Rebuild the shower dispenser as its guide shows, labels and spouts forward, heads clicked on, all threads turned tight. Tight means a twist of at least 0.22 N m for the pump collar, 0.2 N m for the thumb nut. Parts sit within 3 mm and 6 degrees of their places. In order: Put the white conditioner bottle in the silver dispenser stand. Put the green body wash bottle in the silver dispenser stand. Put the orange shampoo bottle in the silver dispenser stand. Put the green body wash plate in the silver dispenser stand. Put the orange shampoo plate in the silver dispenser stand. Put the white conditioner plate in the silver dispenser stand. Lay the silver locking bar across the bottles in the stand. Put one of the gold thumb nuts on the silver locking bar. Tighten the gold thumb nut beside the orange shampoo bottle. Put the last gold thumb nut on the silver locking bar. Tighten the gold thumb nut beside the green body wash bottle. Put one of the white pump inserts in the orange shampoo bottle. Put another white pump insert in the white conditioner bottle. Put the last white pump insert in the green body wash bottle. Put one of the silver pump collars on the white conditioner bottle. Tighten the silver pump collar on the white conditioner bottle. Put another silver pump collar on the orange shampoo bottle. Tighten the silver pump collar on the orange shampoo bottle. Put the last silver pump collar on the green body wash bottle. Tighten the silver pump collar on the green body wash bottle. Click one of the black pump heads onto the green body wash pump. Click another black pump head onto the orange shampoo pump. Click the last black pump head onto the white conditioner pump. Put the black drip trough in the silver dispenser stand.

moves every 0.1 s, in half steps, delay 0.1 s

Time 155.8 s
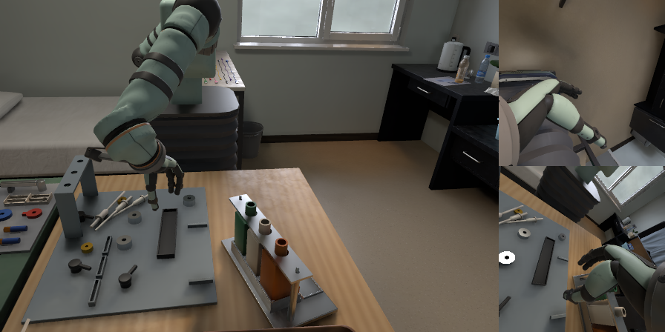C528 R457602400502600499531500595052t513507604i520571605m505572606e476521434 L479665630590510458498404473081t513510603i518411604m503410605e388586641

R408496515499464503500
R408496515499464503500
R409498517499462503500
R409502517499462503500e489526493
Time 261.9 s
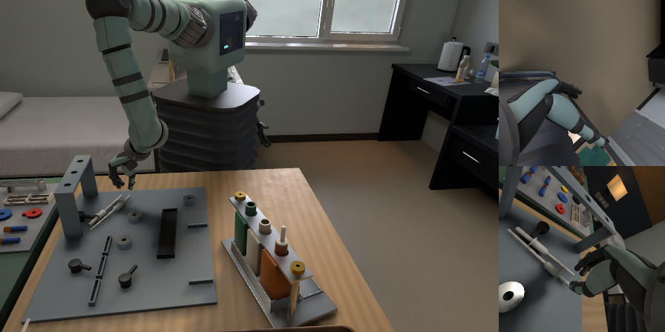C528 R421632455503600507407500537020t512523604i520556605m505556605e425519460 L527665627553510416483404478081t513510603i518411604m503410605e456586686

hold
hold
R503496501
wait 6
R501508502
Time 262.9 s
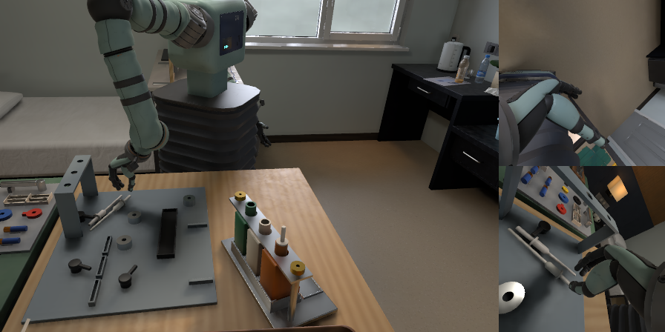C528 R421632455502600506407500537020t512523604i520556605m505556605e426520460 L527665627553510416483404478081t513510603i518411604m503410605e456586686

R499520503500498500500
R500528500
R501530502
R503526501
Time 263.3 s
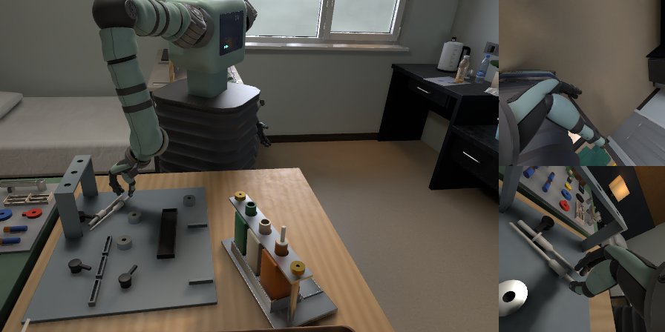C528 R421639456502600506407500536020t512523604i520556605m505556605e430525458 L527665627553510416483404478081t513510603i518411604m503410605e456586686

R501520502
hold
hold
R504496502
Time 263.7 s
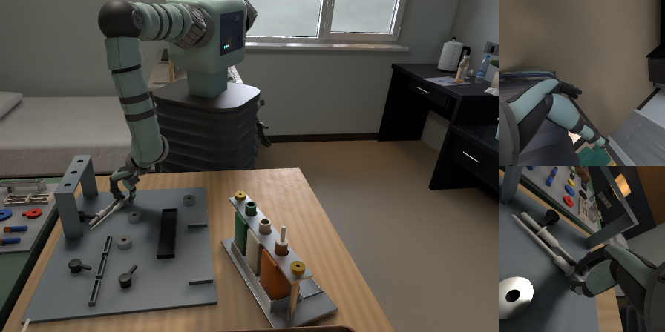C528 R421642456502600506407500536020t512523604i520556605m505556605e432527457 L527665627553510416483404478081t513510603i518411604m503410605e456586686

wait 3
Rt501504501i500495500m500495500
hold
Ri500494500m500495500
Rt500503500i500497500
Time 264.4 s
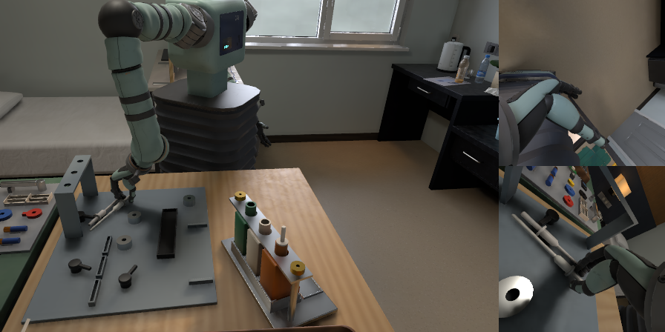C528 R421642456502600506407500536013t513526605i520552606m505552605e432527457 L527665627553510416483404478081t513510603i518411604m503410605e456586686

Rt500505498i500497499m500498499
Rt500503500i500498500m500498500
R503490501t500504499i500498499m500498499
R503476501t500506498i499496499m500497499
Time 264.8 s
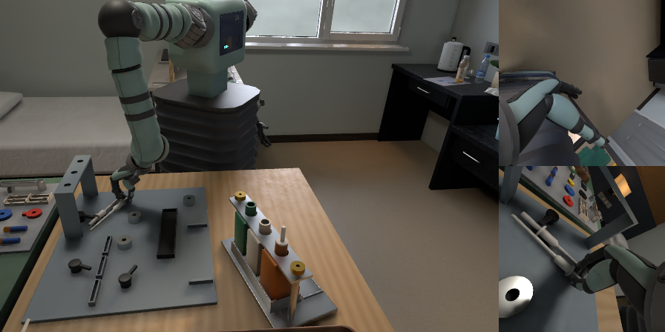C528 R421642456502600506407500536007t513530604i520549605m505549605e431527457 L527665627553510416483404478081t513510603i518411604m503410605e456586686

R501458502t501510496i499495498m500496498
R501442502t501509497
R503426501502502499500
R506410499506508499500
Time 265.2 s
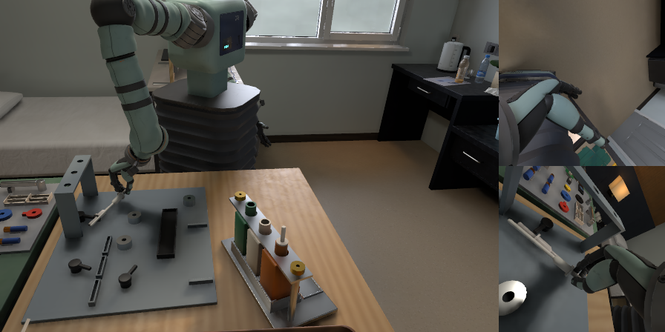C528 R421632455503600506407500536004t513532604i520548605m505548605e423518462 L527665627553510416483404478081t513510603i518411604m503410605e456586686

R507400496510516496500
R509396492516524492500
R513392490520528490500
R514392489521530489500
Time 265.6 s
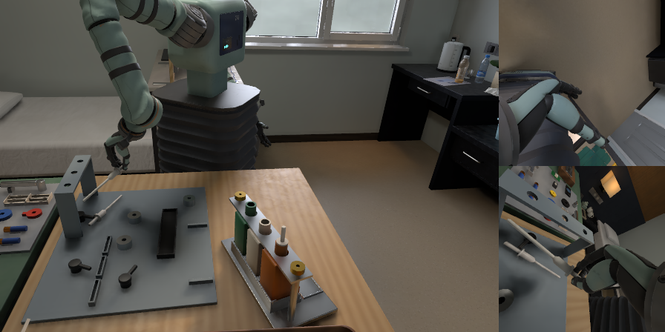C528 R422610454508599514412501548004t513532604i520548605m505548605e412507473 L527665627553510416483404478081t513510603i518411604m503410605e456586686

R516392488520530487500
R516392488519532486500
R515394490518532484500
R515398490518532484500
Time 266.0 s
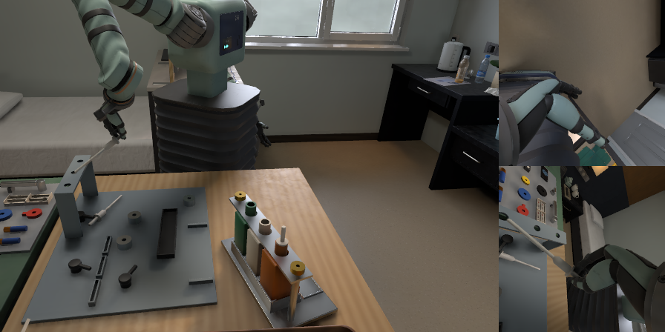C528 R425587452523594524426501567004t513532604i520548605m505548605e409500480 L527665627553510416483404478081t513510603i518411604m503410605e456586686

R524412485517530482500e500490507
R535432476516530481500
R545458470513532480500
R555482463513532480500
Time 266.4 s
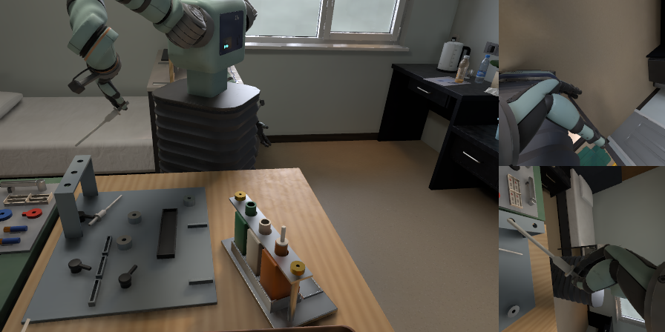C528 R431570448541587527443501582004t513532604i520548605m505548605e410500479 L527665627553509416483404479081t513510603i518411604m503410605e456586685

R561494457513530480500
R562498456511530479500
R562498459508532479500
R561498462505532478500
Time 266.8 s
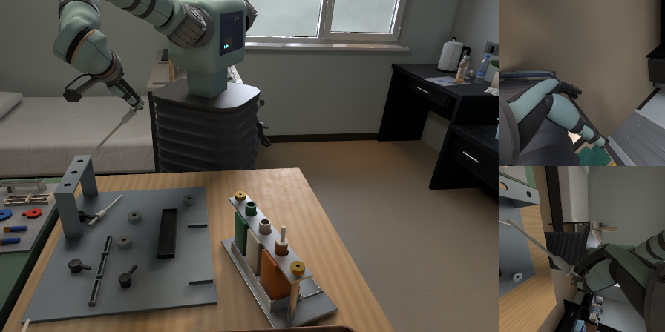C528 R444569439560577523464500593004t513532604i520548605m505548605e415506471 L527665627553510416483404478081t513510603i518411604m503410605e456586685

R561500462505530478500
R563500461504530476500
R564500460502532477500
R563500461501532478500
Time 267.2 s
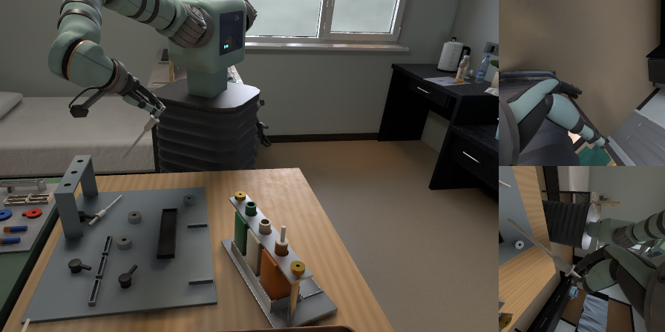C528 R458569430576564511486500599004t513532604i520548605m505548605e419511466 L527665627553510416483404478081t513510603i518411604m503410605e456586685

R563500461500532477500
R563500461500532477500
R563500461497532476500
R564502463495532477500
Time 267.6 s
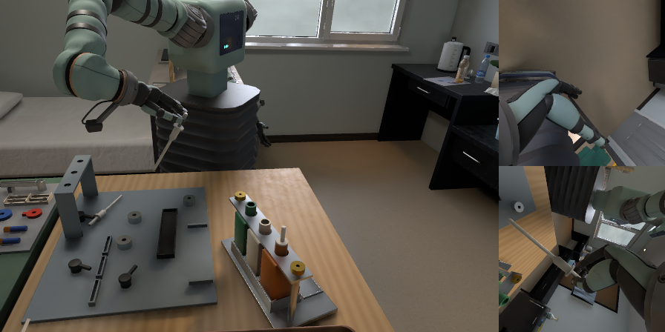C528 R471569420586550492509500600004t513532604i520548605m505548605e422514464 L527665627553510416483404478081t513510603i518411604m503410605e456586685

R564502463495532477500
R566500461493532478500
R566500461492534479500
R566502461491534478500
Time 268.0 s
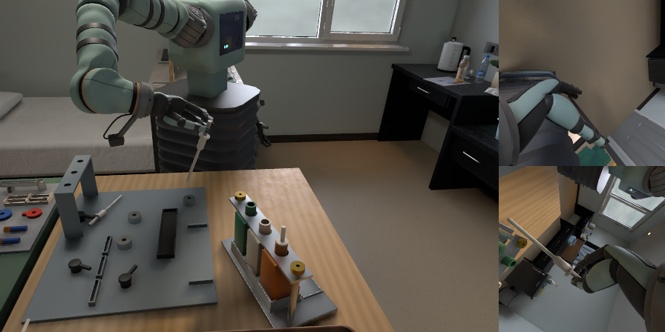C528 R485569410589535470532500595004t513532604i520548605m505548605e425516462 L527665627553510416483404478081t513510603i518411604m503410605e456586685

R564502463489532479500
R566500461488532481500
R567500463488532481500
R565502464487532482500
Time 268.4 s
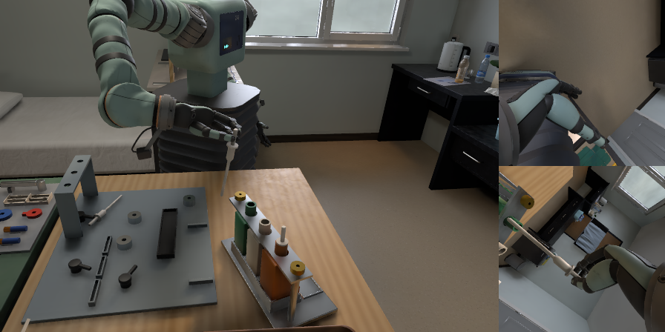C528 R499569401583518447553500585004t513532604i520548605m505548605e429519459 L527665627553510416483404478081t513510603i518411604m503410605e456586685

R559502466486530485500
R553502472487524487500e530514488
R539506480491518489500
R522514491494514494500
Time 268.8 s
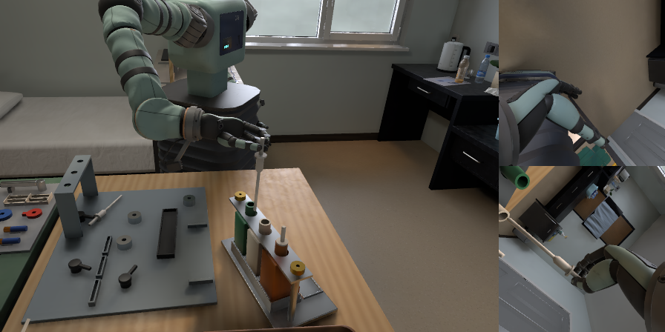C528 R510569393573503432568500573004t513532604i520548605m505548605e435522457 L527665627553510416483404478081t513510603i518411604m503410605e456586686

R508516497496508498500
R503508501
hold
R502498503500502500500
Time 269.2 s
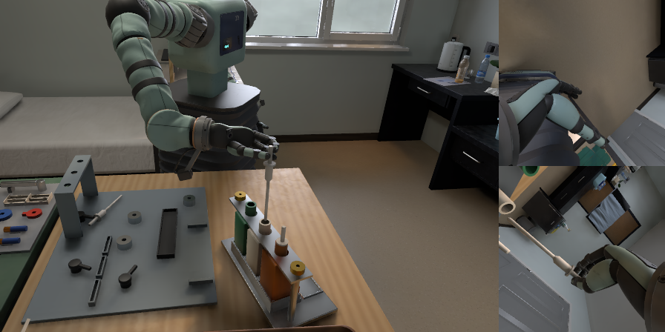C528 R512572392570500428572500570004t513532604i520548605m505548605e436524456 L527665627553510416483404478081t513510603i518411604m503410605e456586686

hold
hold
hold
hold
hold
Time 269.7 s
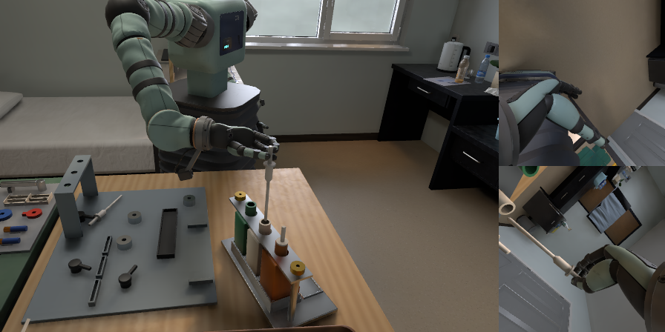C528 R512572392569500428572500569004t513532604i520548605m505548605e436524456 L527665627553510416483404478081t513510603i518411604m503410605e456586686

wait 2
R503498501503500501500
R504500502506500501500
R502500503506500501500
R502498503504500500500
R502498503504500500500
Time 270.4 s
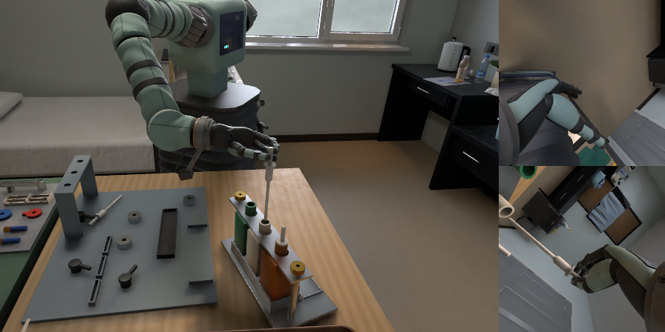C528 R512572392569503428573498569004t513532604i520548605m505548605e436523456 L527665627553510416483404478081t513510603i518411604m503410605e456586686

R501500502
R501506502
R504512502
R503518501
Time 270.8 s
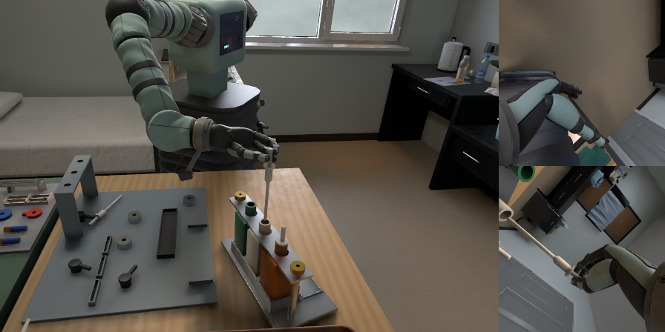C528 R512574392569504428572497569004t513532604i520548605m505548605e437524456 L527665627553510416483404478081t513510603i518411604m503410605e456586686

R501526502
R502538503
R504550502
R503560501
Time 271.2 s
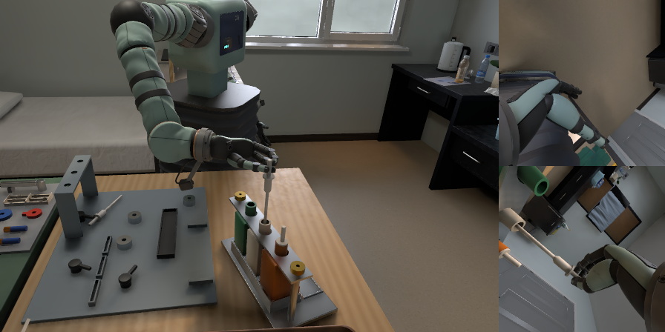C528 R512581392569504428572497569004t513532604i520548605m505548605e440530454 L527665627553510416483404478081t513510603i518411604m503410605e456586686

R501562502
R502552503
R502542503
R502534503
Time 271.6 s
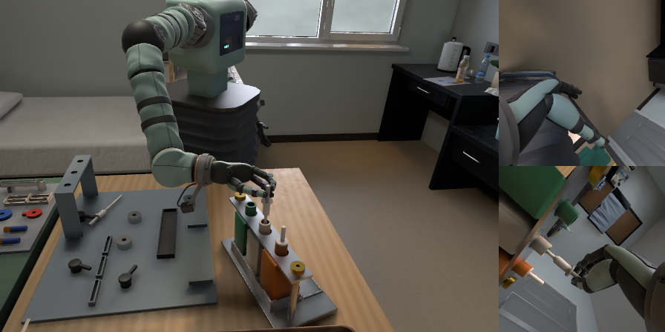C528 R512594392569504428572497569004t513532604i520548605m505548605e445539453 L527665627553510416483404478081t513510603i518411604m503410605e456586686

R501528502e519524500
R501526502
R501524502
R501520502
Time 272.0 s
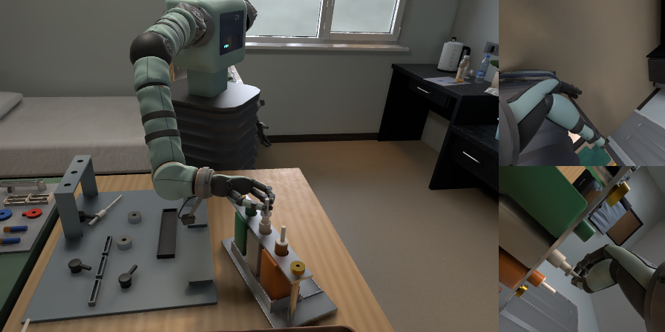C528 R512601392569504428572497569004t513532604i520548605m505548605e448545453 L527665627553510416483404479081t513510603i518411604m503410605e456586685

R501510502
R501504502
hold
R501498502
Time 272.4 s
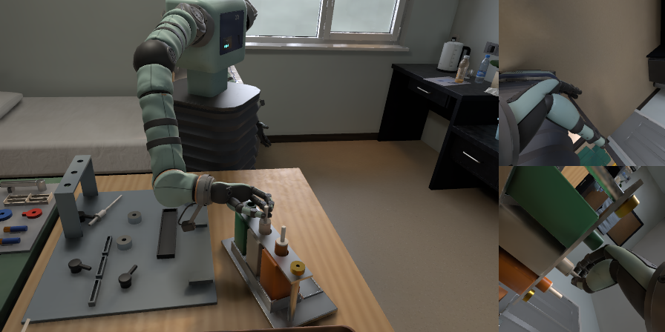C528 R512604392569504428572497569004t513532604i520548605m505548605e449547453 L527665627553510416483404478081t513510603i518411604m503410605e456586685

R501498502
hold
hold
hold
Rt501504499i500498500m500498500
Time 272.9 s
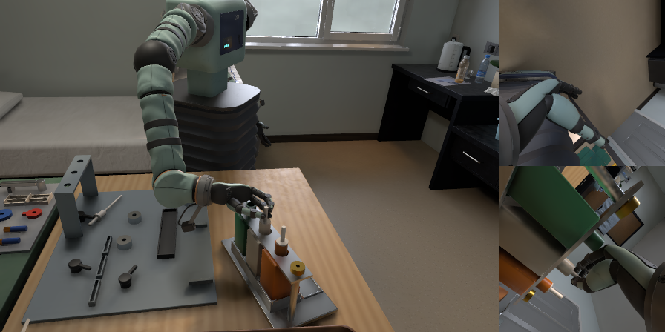C528 R512604392569504428572497569004t513532604i520548605m505548605e449547453 L527665627553510416483404478081t513510603i518411604m503410605e456586685

Rt501500500i500499500m500499500
Rt500499500i500501500m500501500
Rt500498500i500502500m500502500
Rt500498500i500503500m500503500
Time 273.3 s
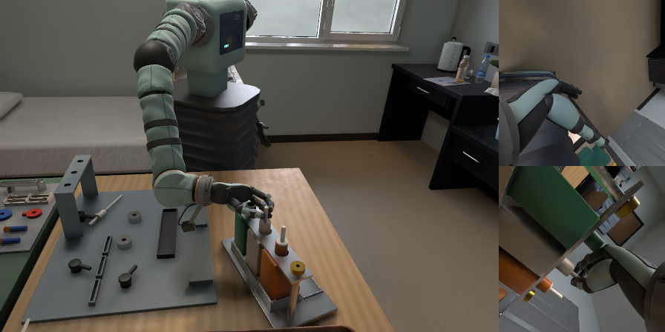C528 R512604392569504428572497569006t513530604i520548605m506549605e449547453 L527665627553510416483404478081t513510603i518411604m503410605e456586685

Rt500497500i500503500m500503500
Rt500497500i500504500m500503500
Rt500496500m500503500
Ri500503500
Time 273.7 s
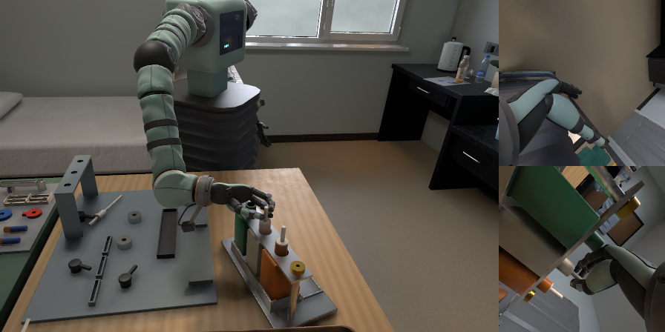C528 R512604392569504428572497569013t513527604i520552605m506553605e449547453 L527665627553510416483404478081t513510603i518411604m503410605e456586685

hold
hold
hold
R501494502
R502486503
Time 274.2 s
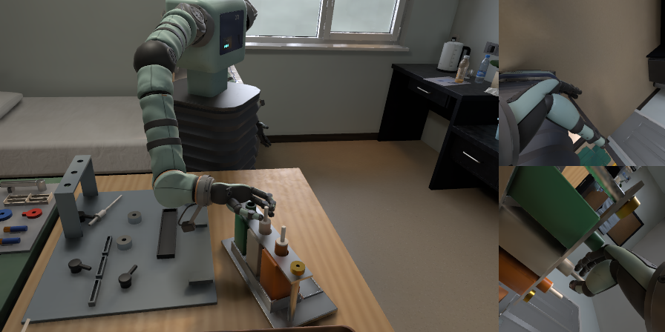C528 R512604392569504428573497569017t513525604i520555605m506554605e449547453 L527665627553510416483404478081t513510603i518411604m503410605e456586685

R502478503
R501472502
R501476502
R501482502
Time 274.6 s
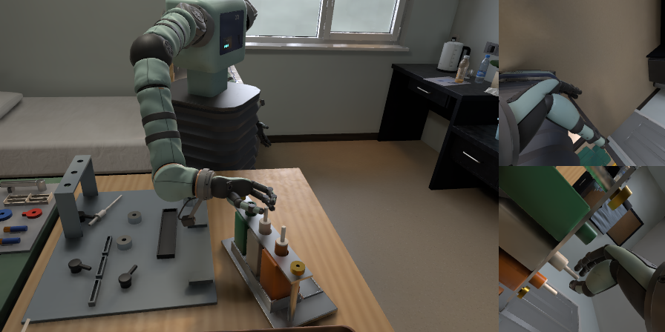C528 R512600392569504427573497569017t513525604i520555605m506554605e447542453 L527665627553510416483404478081t513510603i518411604m503410605e456586685

R503488501
R502492499
R501494502
hold
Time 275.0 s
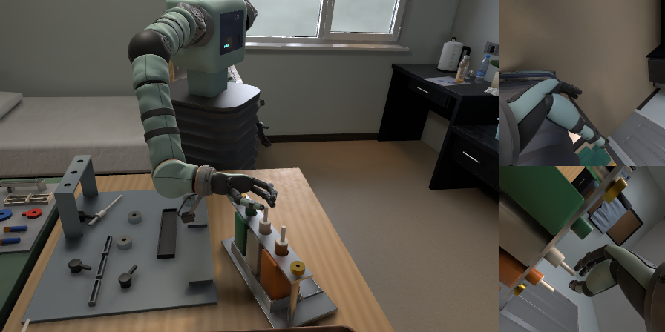C528 R512598392569504428573497569017t513525604i520555605m506554605e447541453 L527665627553510416483404478081t513510603i518411604m503410605e456586685

hold
R501496502
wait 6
Rt500498501i500502501
Rt500491502i499510502m499495497
Rt500479502i497522502m499485481
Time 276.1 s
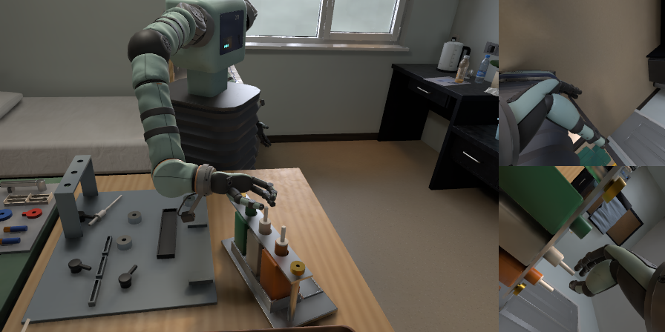C528 R512598392569504428572497569021t512522605i520557606m505553604e447541453 L527665627553510416483404478081t513510603i518411604m503410605e456586685

Rt500471500i495529499m499482467
Rt500473497i495525496m501489467
Ri495514496m502496477
Rm500499490
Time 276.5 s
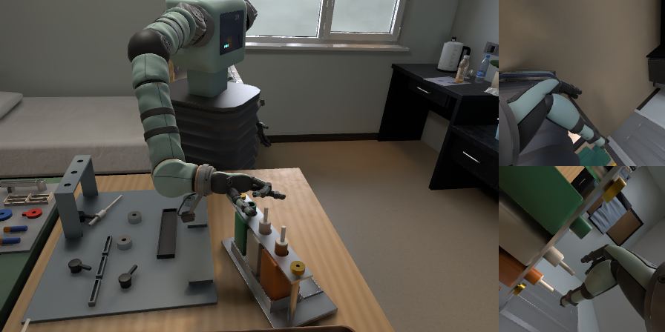C528 R512598392569504428572497569055t512493604i515585605m505537569e447541453 L527665627553510416483404478081t513510603i518411604m503410605e456586685

Rm500499495
Rm500500496
Rm500501497
hold
